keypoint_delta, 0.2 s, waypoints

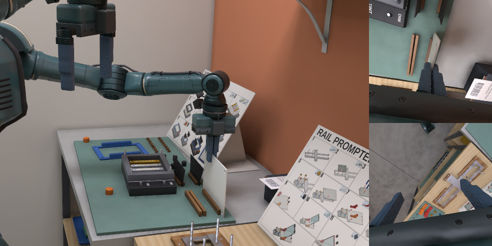R -156 175 869, 0 100 0, 37 0 93, 110. L 97 484 1356, 0 100 0, 96 0 27, 2. Base. Camera 620, 1 28 96, 100 -4 0

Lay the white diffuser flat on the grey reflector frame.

L500491500496500499504500501 B500500500
